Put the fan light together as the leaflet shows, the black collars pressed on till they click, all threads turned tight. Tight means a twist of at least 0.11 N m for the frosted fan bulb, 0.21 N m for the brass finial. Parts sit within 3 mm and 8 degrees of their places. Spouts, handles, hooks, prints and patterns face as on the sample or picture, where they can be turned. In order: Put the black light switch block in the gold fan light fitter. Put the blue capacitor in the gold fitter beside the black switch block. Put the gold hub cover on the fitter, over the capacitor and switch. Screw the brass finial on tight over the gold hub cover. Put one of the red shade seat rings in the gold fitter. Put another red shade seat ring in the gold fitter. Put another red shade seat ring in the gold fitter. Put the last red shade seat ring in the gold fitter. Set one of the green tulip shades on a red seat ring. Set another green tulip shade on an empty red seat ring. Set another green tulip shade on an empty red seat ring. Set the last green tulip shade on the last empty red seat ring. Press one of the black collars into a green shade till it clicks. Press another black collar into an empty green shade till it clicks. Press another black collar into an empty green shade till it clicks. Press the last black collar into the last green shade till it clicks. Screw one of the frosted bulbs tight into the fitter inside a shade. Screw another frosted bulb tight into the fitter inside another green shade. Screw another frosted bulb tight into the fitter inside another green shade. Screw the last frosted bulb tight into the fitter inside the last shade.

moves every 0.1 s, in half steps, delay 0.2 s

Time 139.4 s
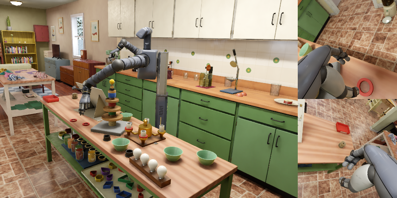C514 R405554848500600500401500487024t515527625i524566625m506567625r490541566l478539559e464532920 L378638653499600500492500600067t515494624i524412625m506412625r490460566l479461559e443546661

L509552516500466500500
L506546510500470500500
L504538506500476500500
L502526504500482500500
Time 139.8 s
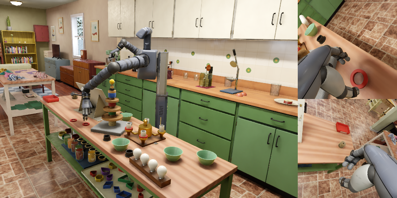C514 R405554848500600500401500487024t515527625i524566625m506567625r490541566l478539559e464532920 L380650657500600500466500594067t515494624i524412625m506412625r490460566l479461559e434551668

L502516502500488500500
L502508500500494500500
hold
hold
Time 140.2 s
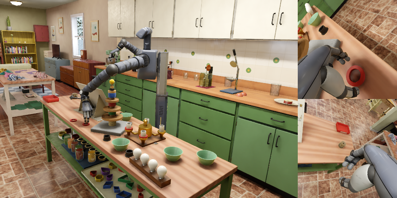C514 R405554848500600500401500487024t515527625i524566625m506567625r490541566l478539559e464532920 L380655658500600500455500589067t515494624i524412625m506412625r490460566l479461559e431556672

hold
L500506500
L500514500
L500520502
L500522502t500495500i500504500m500504500
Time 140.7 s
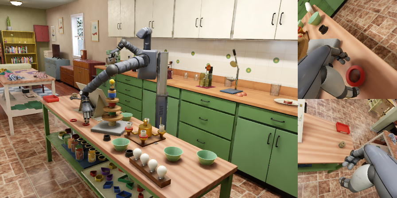C514 R405554848500600500401500487024t515527625i524566625m506567625r490541566l478539559e464532920 L380656658500600500455500589067t515494624i524412625m506412625r490460566l479461559e431557672

L500520502i500505500m500505500
L500514500t500495500i500505500m500505500
L500508500t500495500i500505500m500505500
L500504500i500505500m500505500
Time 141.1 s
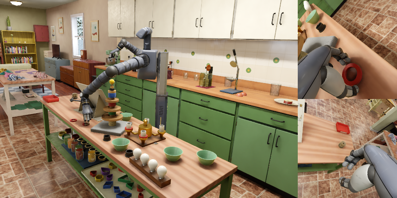C514 R405554848500600500401500487024t515527625i524566625m506567625r490541566l478539559e464532920 L380660658500600500455500589059t515490624i524416625m506416625r490460566l479461559e429560674

Lt500496500i500505500m500505500
Lt500501500i500501500m501500500
Lt500494500i499502500m500502500r500500499
Lt501486498i499505499m500505499r500500497l501499498
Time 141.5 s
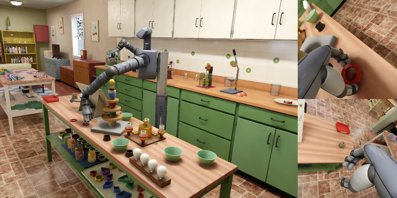C514 R405554848500600500401500487024t515527625i524566625m506567625r490541566l478539559e464532920 L380661658500600500455500589051t515487624i524421625m506421625r490460566l479461559e429560674

Lt501481497i499508499m499508498
Lr500500497l501500497
Lt501483497i499511499m500510498r500500497l501500498
L500494500l500500498
L500484500r500500497l500500498
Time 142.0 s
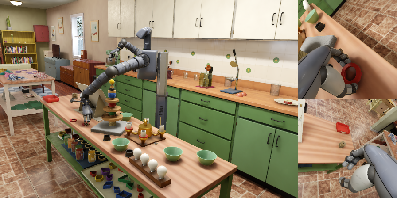C514 R405554848500600500401500487024t515527625i524566625m506567625r490541566l478539559e464532920 L380661658500600500455500589049t515485624i524421625m506421625r490460563l479461557e429560674

L500474500
L500468500i499509499r500499497l500499498
L502472500
L500480500e500482496
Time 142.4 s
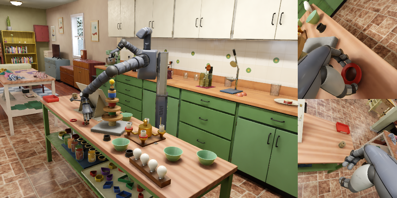C514 R405554848500600500401500487024t515527625i524566625m506567625r490541566l478539559e464532920 L380658658500600500455500589049t515486624i524422625m506422625r490460560l479461554e430559673

L502490500m500508499r500499498l500499498e500488498
hold
hold
Lm500509498r500499499l500499499
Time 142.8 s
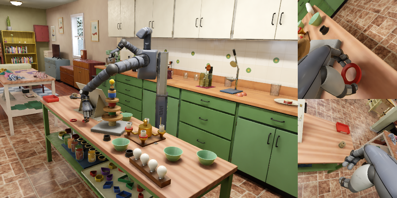C514 R405554848500600500401500487024t515527625i524566625m506567625r490541566l478539559e464532920 L380653658500600500455500589049t515485624i524422625m506422625r490459558l478459552e431555672

hold
L500500500e490490506
Le484482511
Le482476513
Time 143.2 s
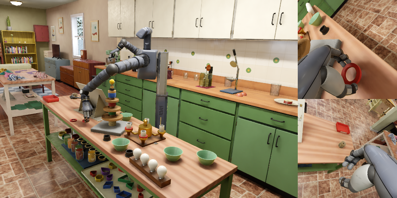C514 R405554848500600500401500487024t515527625i524566625m506567625r490541566l478539559e464532920 L381654658500600500455500589049t515485624i524422625m506422625r490458556l478458551e431555672

Le481478515
Le483478515
Le486482513
L500500500
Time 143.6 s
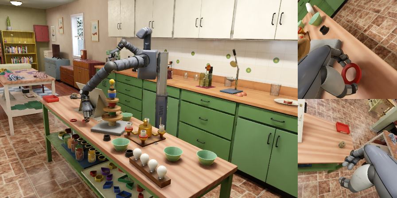C514 R405554848500600500401500487024t515527625i524566625m506567625r490541566l478539559e464532920 L380654658500600500455500589049t515485624i524422625m506422625r490458556l478458551e427551674

hold
hold
L502490494500496500500
L503478486500490500500
L509464472500482500500e525496475
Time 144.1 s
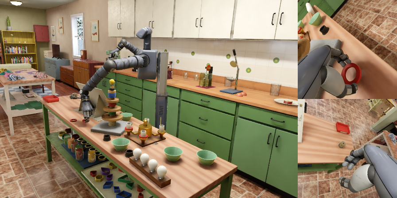C514 R405554848500600500401500487024t515527625i524566625m506567625r490541566l478539559e464532920 L380654658500600500455500589049t515485624i524422625m506422625r490458556l478458551e425549676

L512452457500476500500e535500467
L520442439500470500500e544504460
L525436429502466500500e545500462
L533436421500464500500e543496466
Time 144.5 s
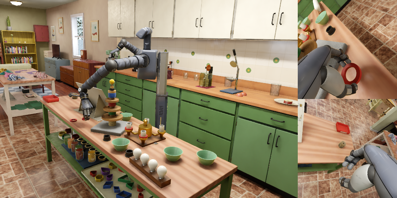C514 R405554849500600500401500487024t515527625i524566625m506567625r490541566l478539559e464532920 L382646653500600500444500583049t515485624i524422625m506422625r490458556l478458551e430548671

L533438421500466500500
L539442420500466500500
L543446420500468500500
L547450418500470500500
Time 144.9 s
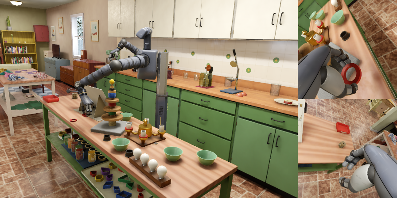C514 R405554848500600500401500487024t515527625i524566625m506567625r490541566l478539559e464532920 L388633636500600500425500566049t515485624i524422625m506422625r490458556l478458551e439547664

L551454420500470500500
L559458422498472498500
L563462425498474498500
L569466427500476500500
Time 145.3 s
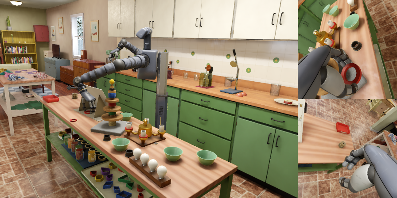C514 R405554848500600500401500487024t515527625i524566625m506567625r490541566l478539559e464532920 L398622619500600501412499547049t515485624i524422625m506422625r490458556l478458551e445545660

L573470431500476500500
L581476435498476500500
L586482443498478500500e535494483
L592486448500480500500e541492482
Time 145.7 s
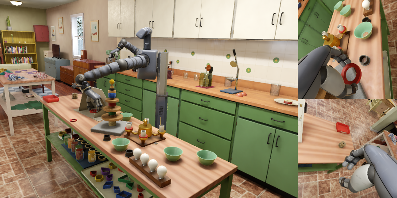C514 R405554848500600500401500487024t515527625i524566625m506567625r490541566l478539559e464532920 L413615604500600501405500530049t515485624i524422625m506422625r490458556l478458551e450545658

L594490454500482500500
L599496462500484498500
L601502470500484498500
L603506478498486500500
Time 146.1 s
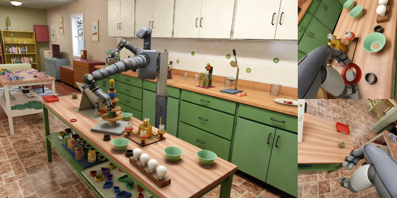C514 R405554848500600500401500487024t515527625i524566625m506567625r490541566l478539559e464532920 L432611592500600500401500515049t515485624i524422625m506422625r490458556l478458551e459544654

L605508484498488500500
L606510492500488500500
L606512498500488500500e590510496
L604516506500490500500e594512500
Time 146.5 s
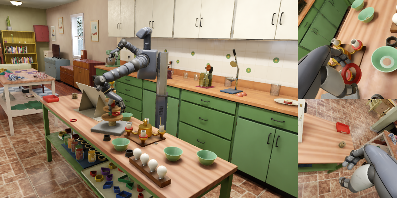C514 R405554848500600500401500487024t515527625i524566625m506567625r490541566l478539559e464532920 L454613587500600500400500504049t515485624i524422625m506422625r490458556l478458551e476544650

L604518510500492500500e592508506
L603518516502494500500e591508512
L603520520502494500500e587506517
L603520524
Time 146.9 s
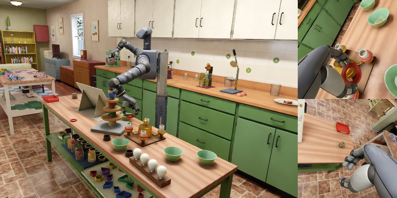C514 R405554848500600500401500487024t515527625i524566625m506567625r490541566l478539559e464532920 L476616588500600500400500497049t515485624i524422625m506422625r490458556l478458551e495546650

L601520526500498500500
L599522530
L597524532
L594528536
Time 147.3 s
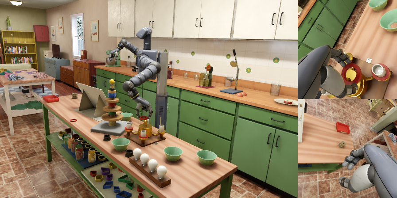C514 R405554848500600500401500487024t515527625i524566625m506567625r490541566l478539559e464532920 L498620593500600500400500494049t515485624i524422625m506422625r490458556l478458551e514547655

L588530537500502500500
L573534533
L555536526500504500500
L533532517
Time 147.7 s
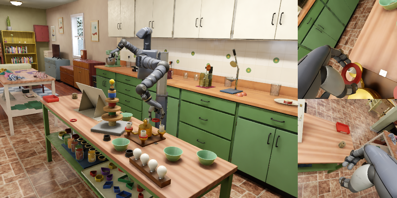C514 R405554848500600500401500487024t515527625i524566625m506567625r490541566l478539559e464532920 L518626600500600500400500495049t515485624i524422625m506422625r490458556l478458551e529546663

L516524509
L508514504
hold
hold
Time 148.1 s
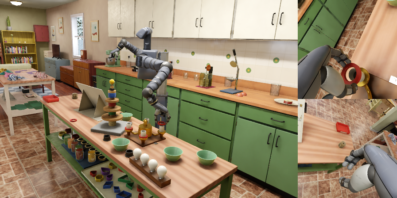C514 R405554848500600500401500487024t515527625i524566625m506567625r490541566l478539559e464532920 L527633604500600500400500497049t515485624i524422625m506422625r490458556l478458551e535547666

hold
L498502500
L500506500498500500500
L502510500498500502500
L502510502
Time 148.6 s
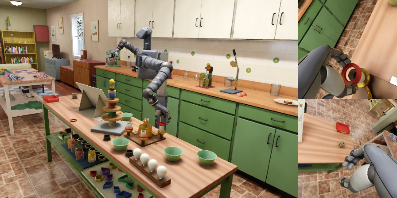C514 R405554848500600500401500487024t515527625i524566625m506567625r490541566l478539559e464532920 L527634604500600500400500496049t515485624i524422625m506422625r490458556l478458551e535548666

L500510502
L500510500
L500510500
L500510500
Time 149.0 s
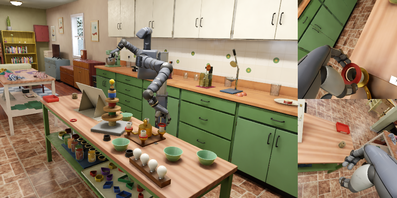C514 R405554848500600500401500487024t515527625i524566625m506567625r490541566l478539559e464532920 L527636604499600499400499496049t515485624i524422625m506422625r490458556l478458551e535549667

L500510500
L500510500
L500510500
L500510500
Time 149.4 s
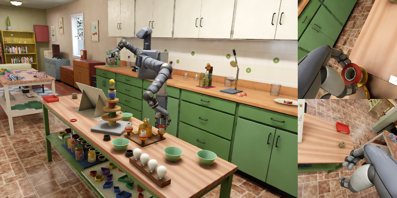C514 R405554848500600500401500487024t515527625i524566625m506567625r490541566l478539559e464532920 L527638604499600500400499496049t515485624i524422625m506422625r490458556l478458551e534550666

L500510500
L500510500
L500510500
L500510500t502482498i500509499m499509497r499499500
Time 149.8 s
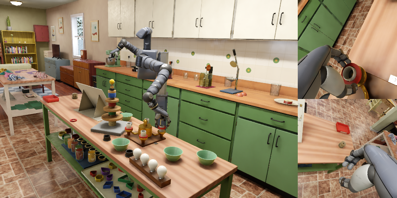C514 R405554848500600500401500487024t515527625i524566625m506567625r490541566l478539559e464532920 L527640604499600499400499496049t515485624i524422625m506422625r490458556l478458551e534552666

L500510500
L500510500
L500510500
L500510500
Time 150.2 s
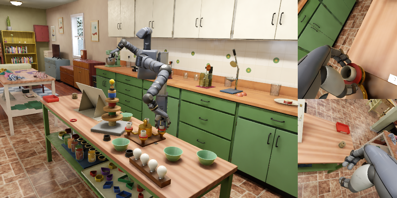C514 R405554848500600500401500487024t515527625i524566625m506567625r490541566l478539559e464532920 L527643604499600499400499496049t515486624i524422626m505423625r490457556l478458550e533553666

L500510500
L500510500
L500508500
hold
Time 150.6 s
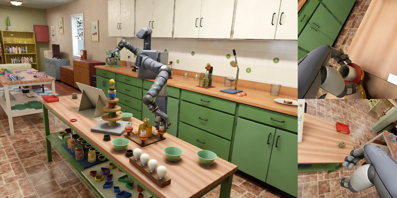C514 R405554848500600500401500487024t515527625i524566625m506567625r490541566l478539559e464532920 L527645604499600499400499496048t515486625i524422626m505423625r489457556l478458550e532554665

hold
hold
Lt500491499i500504499m500504499
Lt501500500i500501500m500501500
Lt500501500i500499500m500499500
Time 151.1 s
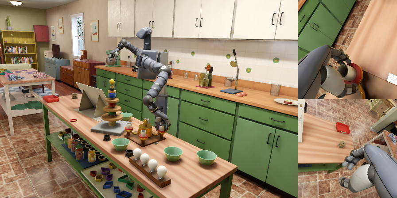C514 R405554848500600500401500487024t515527625i524566625m506567625r490541566l478539559e464532920 L527646604499600499400499496049t515486625i524422625m505423625r489457556l478458550e532555665

Lt500502500i500497500m500497500
Lt500503500i500496500m500496500
Lt500506500i500493500m500493500r500501502l500501501
Lt500505500m501495500r500500504l501502505
Lt500502500i499497500r500501504l501501504
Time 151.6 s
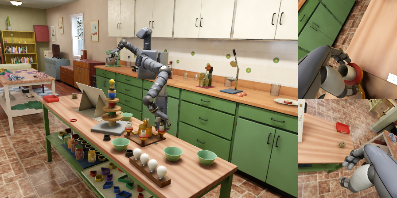C514 R405554848500600500401500487024t515527625i524566625m506567625r490541566l478539559e464532920 L527646604499600499400499496056t515490625i525418625m505419625r489457556l478458551e532555665

Lr501503504l501501505
Lm500499501r500502504l501501504
Lr500501505l500501504
L500498500l500500502
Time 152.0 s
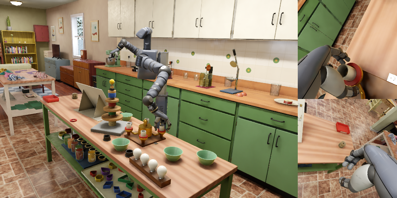C514 R405554848500600500401500487024t515527625i524566625m506567625r490541566l478539559e464532920 L527646604499600499400499496064t515493625i524414625m506415625r490460561l479460556e532555665

L500492500l500500501
L500480502
L502468502
L502460500
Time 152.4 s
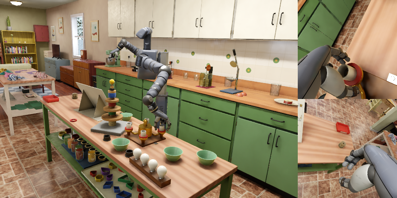C514 R405554848500600500401500487024t515527625i524566625m506567625r490541566l478539559e464532920 L527645604499600499400499496064t515493625i524414625m506414626r490460566l478461559e532555665

L492454494t500501500i500499500m500498500
L473446485
L449444472i500499500
L428448463t500501500
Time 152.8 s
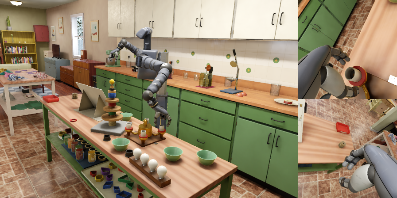C514 R405554848500600500401500487024t515527625i524566625m506567625r490541566l478539559e464532920 L526636604499600499400499496065t515493625i524413625m506413626r490460566l478461559e534550666

L412456459
L406462460500502500500
L404466464500504500500
L403466470500508500500
